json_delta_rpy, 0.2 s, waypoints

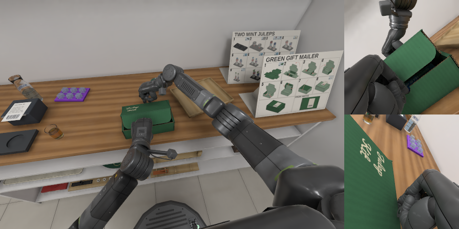R 614 6 868, 1 18 -98, 40 90 17, 0, tips 21 44 80, 17 49 125, 6 43 74, -10 40 66, -22 39 60. L 442 5 880, 55 -8 -83, -83 11 -55, 0, tips 21 -44 80, 17 -49 125, 6 -44 74, -10 -40 66, -22 -39 60. Base. Head -12 48. Camera 87 -16 1385, 63 -14 -77, -21 -98 1

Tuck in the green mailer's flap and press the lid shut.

{"right": {"position": {"x": -1.3, "y": 0.5, "z": -0.6}, "rotation": {"roll": 0.0, "pitch": 0.1, "yaw": 0.1}, "thumb": {"thumb_x": 0.1, "thumb_y": 0.1, "thumb_z": 0.5}, "index": {"index_x": -0.1, "index_y": 0.5, "index_z": -0.8}, "middle": {"middle_x": -0.1, "middle_y": -0.2, "middle_z": 0.6}, "ring": {"ring_x": 0.1, "ring_y": 0.2, "ring_z": -0.1}, "little": {"little_x": 0.0, "little_y": 0.0, "little_z": -0.1}}, "left": {"position": {"x": 4.4, "y": 0.3, "z": 1.3}, "rotation": {"roll": 0.7, "pitch": 3.5, "yaw": 0.0}, "thumb": {"thumb_x": 0.0, "thumb_y": -0.1, "thumb_z": 0.0}, "index": {"index_x": -1.4, "index_y": -6.6, "index_z": 1.8}, "middle": {"middle_x": 0.0, "middle_y": 0.0, "middle_z": -0.1}, "ring": {"ring_x": 0.1, "ring_y": 0.1, "ring_z": 0.4}, "little": {"little_x": 0.0, "little_y": 0.3, "little_z": 0.8}}, "base": {"forward": 0.1, "left": -0.1, "turn_left": 0.0}}
